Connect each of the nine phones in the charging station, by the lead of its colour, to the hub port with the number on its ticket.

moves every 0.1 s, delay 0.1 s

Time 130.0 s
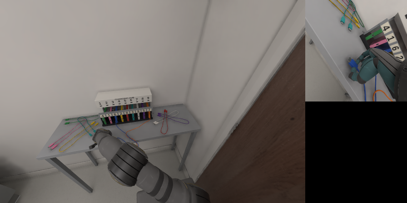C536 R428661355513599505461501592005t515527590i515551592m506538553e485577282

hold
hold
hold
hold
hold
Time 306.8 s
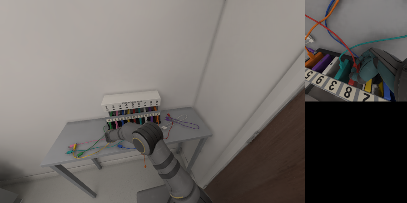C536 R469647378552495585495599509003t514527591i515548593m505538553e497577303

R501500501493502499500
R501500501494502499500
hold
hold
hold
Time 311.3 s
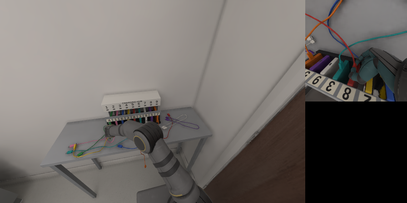C536 R469648380554503584497600499003t515527591i516547592m505538553e497579305

hold
hold
hold
R501499503498500500500
R501499503497499500500t502524485i505479483
R502499504t502525483i505478481
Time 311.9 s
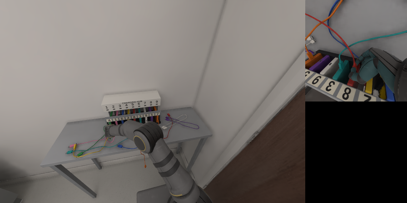C536 R469648380554504584497600497003t515527591i515547592m505538553e498579306

R502499505
R502500507i505477481
R501500509
R501500511
R501500512
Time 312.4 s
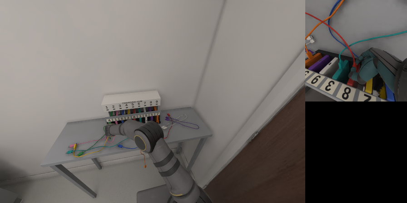C536 R469648381554505584497600496003t516527591i516548592m505538553e498580307

R502500511
R502500511
hold
hold
R503500509
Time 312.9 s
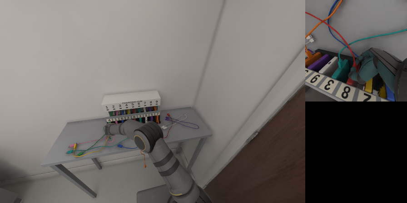C536 R468648382554505584497600496003t517527591i516548592m505538553e497580307

R503500507
R503500505
hold
hold
hold
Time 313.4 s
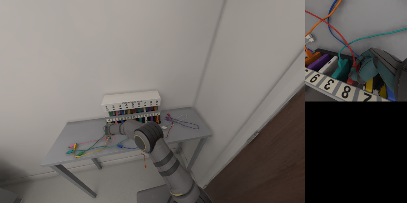C536 R469648381554505584497600496003t516527591i516547592m505538553e498580307

R503500504t502521487i504481485
R502500503t500509496i501492495
R502500502t500499500i500500501
R501500501i500501500
Rt500498500i500502500
R500499500t500497500i500503500
R498499496t500495500i500507500m500500501
R496497492t498493500i499509499m500499504
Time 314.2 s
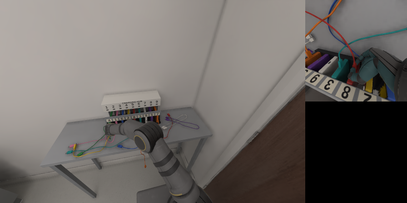C536 R469648381554505584497600496007t516524591i515550593m505538553e498580306

R496492487t498497500i499507499m500498506
R497485485t498500499i499503499m500499507
R500475484500501501500t499502500m500500506
R504466487501503503500t500502500
R510464491503509509500
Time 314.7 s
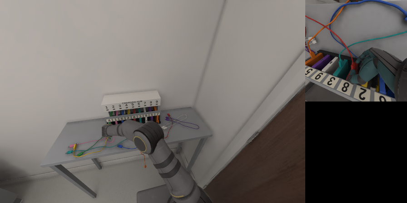C536 R467642375554505584497600496014t514520591i514557592m505536561e499575302

R516467495504515514500t500501500
R522474498506521520500
R526478501507525523500
R530481504507527525500
R532483505507527525500
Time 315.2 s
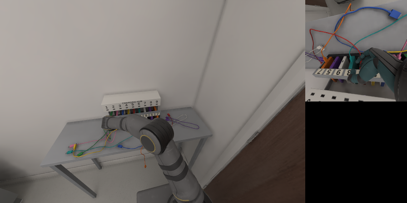C536 R476630373572515568472596508012t514522591i514557591m505536562e507567298

R535485506508527525500
R536486507508527525500
R537487508508527525500
R537488509508527525500
R537490510508526524500
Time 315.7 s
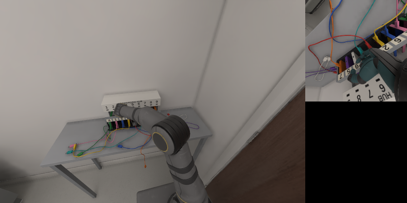C536 R491624374584539538447577536012t514522591i514557591m505537562e517560294

R537491510508527524500
R537493510508527524500
R537494510508527524500
R537496511509527524500
R536497512509528524500
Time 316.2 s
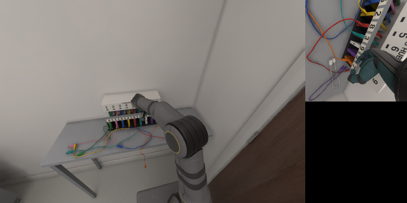C536 R506622378574566512445550567012t514522591i514557591m505537562e524557290

R534500512509528525500
R533502512509528525500
R532504513509528524500
R531506514509529524500
R529510515508529524500
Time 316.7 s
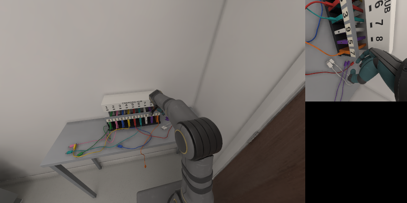C536 R520623383546589496467521592012t514522591i514557591m505537562e529555288

R528513515509529524500
R527516517509528523500
R525519518509528523500
R524523520508528522500
R523526521508528522500
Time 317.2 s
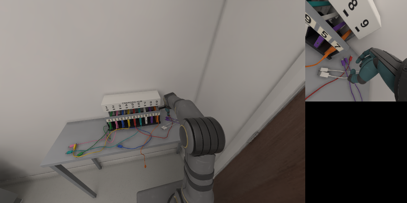C536 R531630390509600496506503600012t514522591i514557591m505537562e532557292

R522529523508527521500
R520530524508526520500
R516526521507521516500
R511520516505515511500
R507511508503508506500
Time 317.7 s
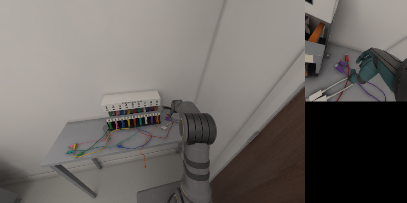C536 R538642400480597509543500590012t514522591i514557591m505537562e534562301

hold
hold
hold
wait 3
R499500500
hold
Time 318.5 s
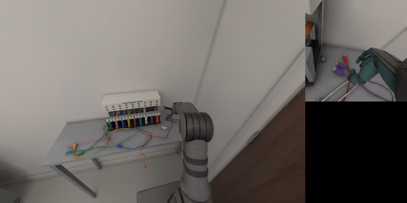C536 R539644401477597512547500588012t514522591i514557591m505537562e534562302

hold
hold
R497505501501501500500
R495511501502501499500
R491519501503501499500
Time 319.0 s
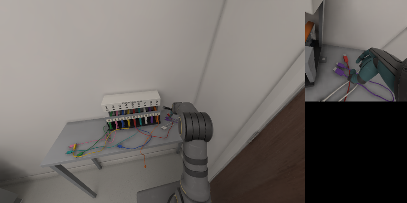C536 R538646401477596513548499588012t514522591i514557591m505537562e532563303

R490523501504501498500
R489526501504501498500
R489525501503502498500
R493522501502501499500
R496518501
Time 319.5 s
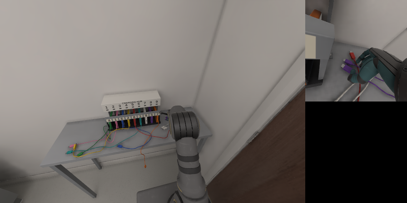C536 R534656402480596518549494587012t514522591i514557591m505537562e525567307

R500514500
R500511500
R500507500
R500505500
R500503500
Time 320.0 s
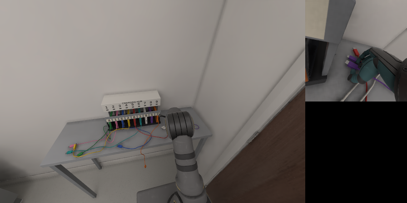C536 R533661402480596519549493587012t514522591i514557591m505537562e524569309

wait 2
R501500500
hold
Rt500502500i500497500
Rt500504500i500495500
Rt500504500
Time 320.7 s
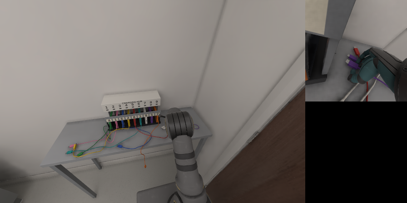C536 R533661402480596519549493587010t514523591i514555591m505537562e524569309

Rt500504500i500495500
Ri500495500
hold
Rt500501498i501497498
Rt500505496i501494496m500500497
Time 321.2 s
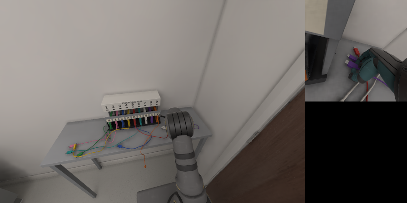C536 R533661402480596519549493587005t514525591i515551592m505536562e524569309

Rt501509495i502491494
R500498500
R500495500t502511496i502490496m500500497
R500490500
R501487500m500500497
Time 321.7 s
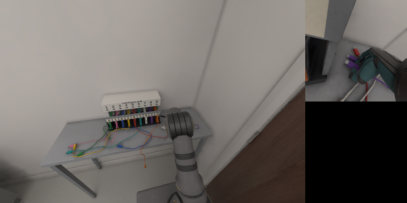C536 R533660402480596519549493587005t515526590i516550592m506537558e524568308

R503482499t501511495i501490494m500500497
R504480498
R505481498
R504484498m500500498
hold
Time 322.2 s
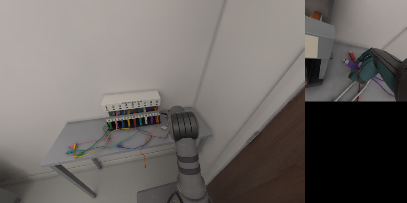C536 R535652401480596519549493587005t515526591i515550592m506537555e526565305

R501495499
hold
Rm500501499
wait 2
R502499498500496500500
R503499495500491500500
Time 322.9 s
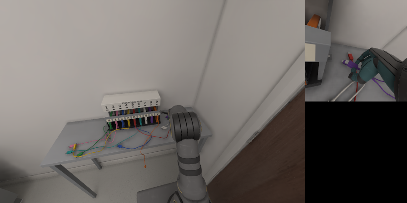C536 R535651401480596519549493587005t515526591i515550592m506538553e527564304

R505497490500485501500
R506496487500480501500
R508495482500477500500
R510495477500475500500e563501479
R511497471500475500500e563505475
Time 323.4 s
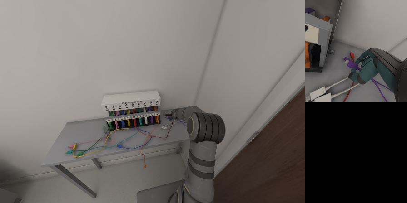C536 R537650395476596513525494597005t515526591i515550592m506538553e548562299

R512500465500476501500e562509470
R514504460501478501500e557513466
R515512456501483501500e549515465
R514520456500488501500
R511524462499493501500
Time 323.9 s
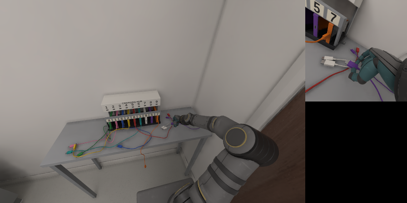C536 R543652379473596506494493600005t515526591i515550592m506538553e571567285

R508524471499496501500
R505519483
R503513492
R501507498
R500504500
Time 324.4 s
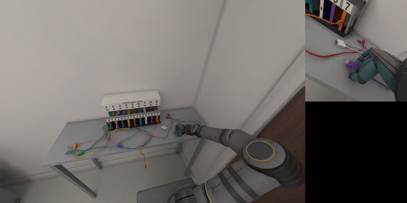C536 R546660369472596504489493599005t515526591i515550592m506538553e577570281

hold
hold
hold
Rt500507497i501493497
Rt500502499i500498499
Rt500499500i500501500
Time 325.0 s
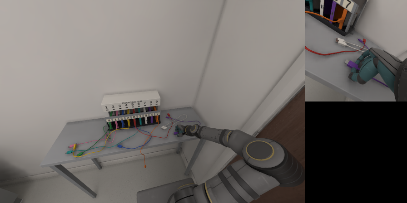C536 R546661369472596503489493599005t515526591i515550592m506538553e577571281

Rt500498500i500502500
Rt500498500i500502500
Rt500497500i500503500
Rt499496500i499505500m500499502
Rt499498500m500499506
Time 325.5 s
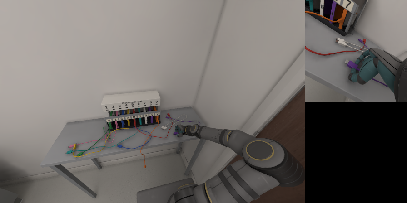C536 R546661369472596503489493599010t515523591i515553592m506538553e577571281

Rt500499500m500498506
Rm500499506
Rm500500505
hold
hold
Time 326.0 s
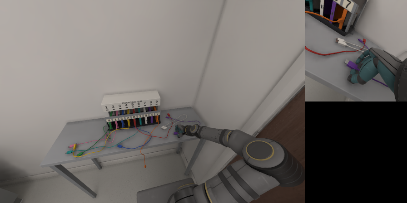C536 R546661369472596503489493599013t514521591i514557592m506536561e577571281

hold
R500499500
R500497500
R500493501
R498486502500499500500
R495481505499496501500
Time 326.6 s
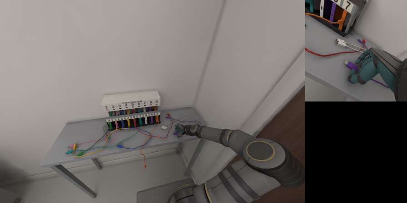C536 R546659369472596503489493599013t515521591i514557592m506536562e577570280

R487478510497489504500
R479478516495483506500
R471479522493478509500
R470481524493477509500
R474486520494480508500
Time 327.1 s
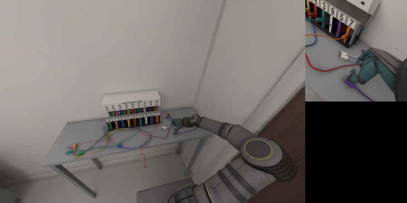C536 R536649375465593489465498594013t515521591i514557592m506536562e579575287

R482490513496486505500
R490495506498493503500
hold
hold
hold
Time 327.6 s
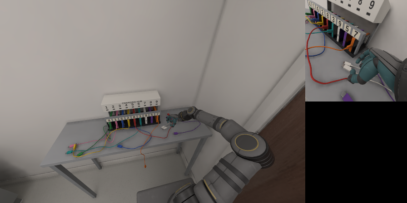C536 R531647378462591481454500589013t515521591i514557592m506536562e580580293

hold
R496503498499500499500
R492507494497501498500
R486512489495501498500
R483515486494502497500
R481516484494502497500
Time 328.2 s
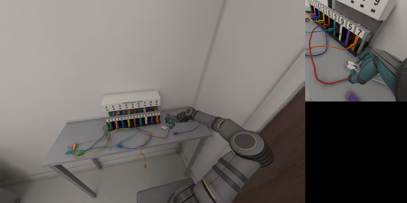C536 R528650375464590477455505589013t515521591i514557592m506536562e578578294

R481516484494502496500
R484516487494502497500
R487516490495501498500
R492515495
R496513497
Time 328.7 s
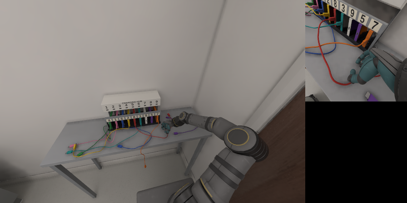C536 R521658369467590470457514589013t515521591i514557592m506536562e574575296

R499510501
R499507503
R497503508
R495501512
R494500516
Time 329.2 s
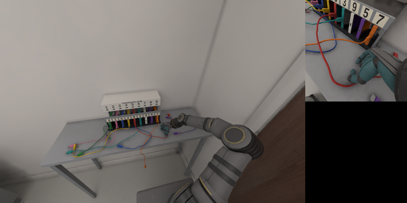C536 R520661371467590470457514589013t515521591i514557592m506536562e573577299

R493500516
R497500514502500500500
R501500511503500501500
R508501509505500502500
R513501508506501503500
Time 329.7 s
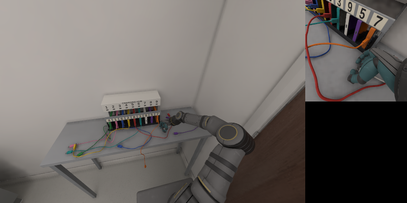C536 R519661377466590473457511590013t515521591i514557592m506536562e573580303

R517501508507501503500
R518501508506500503500
R514500506505500503500
R509501504504500502500
hold
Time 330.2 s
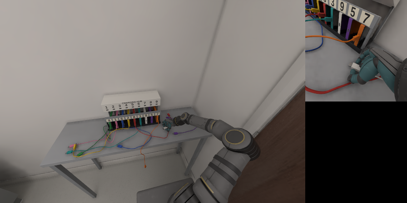C536 R525661380462591481457501590013t515521591i514557592m506536562e579584300

R501501501
hold
hold
Rt500505500i501495500
hold
Rt500505500i501495500
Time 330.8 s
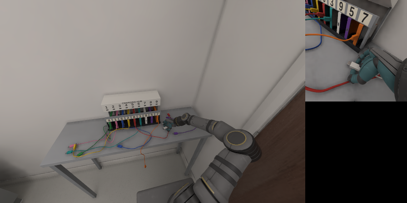C536 R526661380462591482457500590010t515523591i515555592m506536562e579585300

Ri500495500
Ri500495500
Rt500501499i501496498
Rt501506497i502493496m500500498
Rt501510495i502490494m500500497
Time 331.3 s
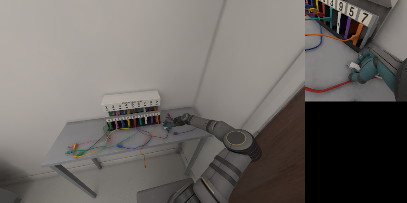C536 R526661380462591482457500590005t514525591i515550592m506536562e579585300

R500499500
R500497500t501511495i502489494m500500497
R500493501t500507497i501492496m500500497
R502488502t500504498i500494497
R504484503m500500497
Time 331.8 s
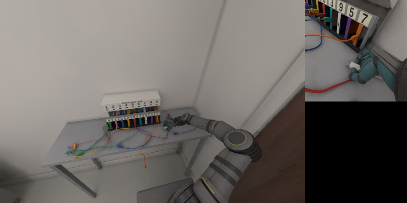C536 R526660380462591482457500590004t515526590i517550592m506536558e579584300

R508480504
R509480504m500500497
R508482504
R505487503
hold
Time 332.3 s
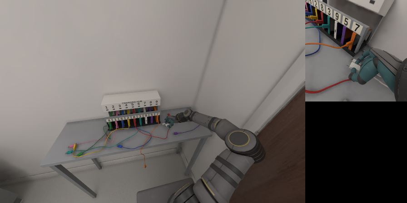C536 R529652382462591482457500590005t515525590i515550592m506536554e578581298

Rm500501499
hold
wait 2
R504496503500502500500
R509491507500505500500
R516483513500511500500
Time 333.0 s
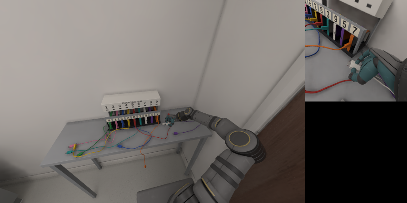C536 R530651383462591482458500591005t515525590i515550592m506537553e578580297

R522477517500516500500
R525474520500521500500
R526475521500524500500
R525477521500526500500
R524480521500527500500
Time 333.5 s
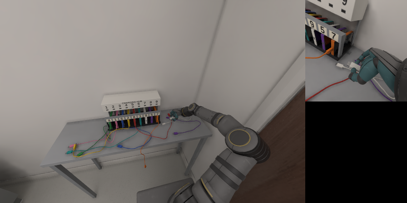C536 R540641391458591493485500599005t515525590i515550592m506537553e573573295

R523481521500528500500
R523482521500528499500
R522485521500529499500
R522490521500529499500t500506498i501493497
R520498521500529500500t500507497i502492496
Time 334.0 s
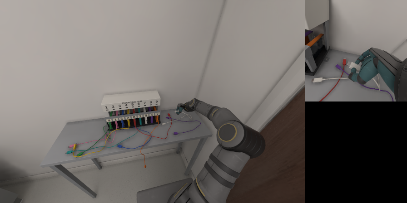C536 R550633400459591511527501596005t515525590i515550592m506537553e560565296

R520505522500529500500t500508496i502491495
R519511522500530500500t500509496i502490494
R519513523500530499500t501510496i502489494
R518514522500530499500t501511495
R518515522500530499500
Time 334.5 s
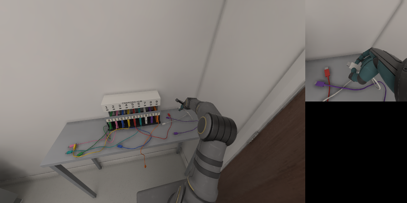C536 R559636411467591527566501575005t514525590i518549592m506537553e546566306

R517519522500530499500
R516522522500529499500e472529532
R514528522500528499500e477535533
R513532521500527499500
R511535520500526499500
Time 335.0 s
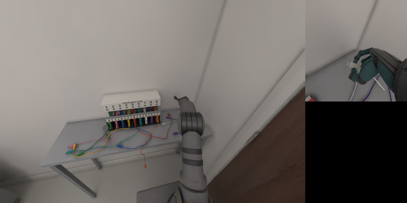C536 R567645421482590539592501540005t514525591i520549592m506537553e534579319

R510535519500524499500
R508532516500521499500
R507527512500516499500t503511495i497490493
R504519507500510500500
R503512503
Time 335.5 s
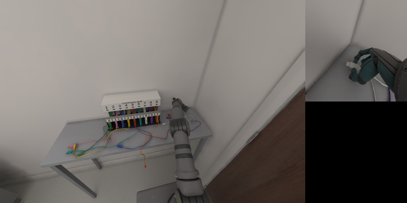C536 R571659428496591542600500508005t514526591i519549592m506537553e533600329

R501506501t502508497i499492496
R501503500t501505498i499495497
R500501500
hold
Rm500501500
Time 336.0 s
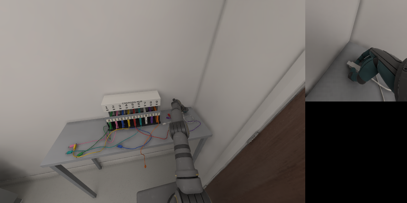C536 R571662428497591542600501506005t516525591i515549592m506537553e533602329

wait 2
Rt500503499i500498499
Rt500500501i500499500m500499500
Rt500499500i500501500
Rt500498500i500502500
Rt500498499i500503499
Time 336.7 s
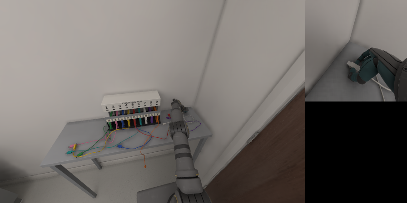C536 R571662429497591542600501506007t516524591i515550592m506537553e533602329

Rt500497500i500503500
Rt500497500
Rt499498500i499503500m500500501
Rt499501500m500500505
Rt499502500m500500506
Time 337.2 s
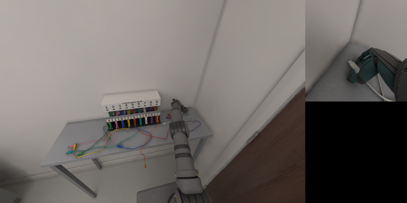C536 R571661429497591542600501506013t516520591i515554592m506537553e533602329

Ri500501500
Rm500500504
R500497500
R500493500
R500487500500498500500m500500502
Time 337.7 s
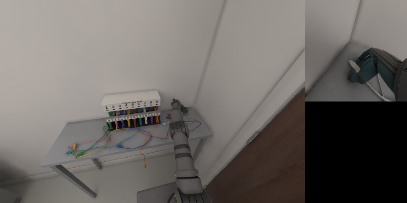C536 R571661429497591542600501506011t515522591i514556592m506537560e533601329

R499482498500494500500
R499480496501486500500t499501500
R497482493501475501500
R496486491502467502500
R494489490503462502500
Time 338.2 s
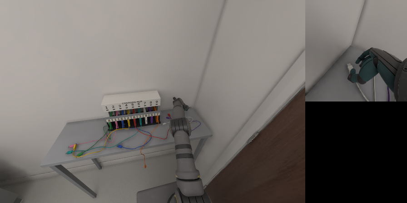C536 R570654427488590541597501526011t514523591i514556592m506537562e535588324

R493490490503460503500
R492490491504459503500
R492489492504459504500
R492487492504460504500
R495486493504464504500
